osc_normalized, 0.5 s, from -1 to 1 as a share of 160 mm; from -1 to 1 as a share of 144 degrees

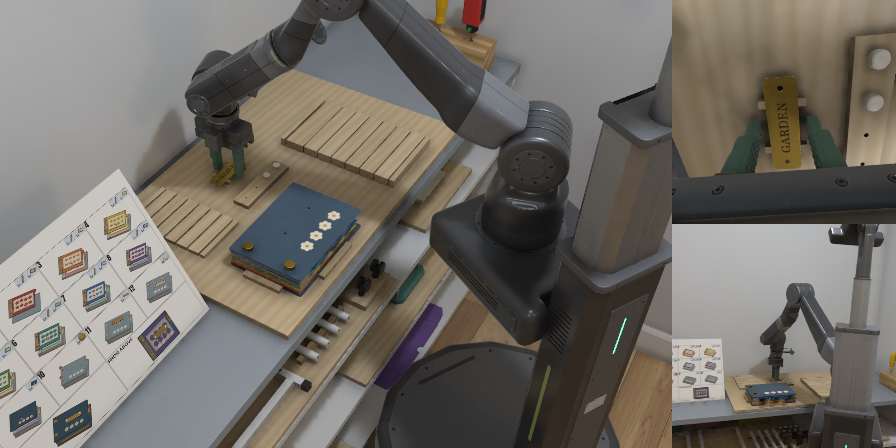R 517 389 833, 0 0 -100, -87 -49 0, 44. Base. Camera -764 841 1961, 63 -35 -69, -49 -87 -1

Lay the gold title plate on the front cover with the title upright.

[0.002, 0.000, -0.005, 0.000, 0.000, 0.000, 0.28, 0.000, 0.000, 0.000]
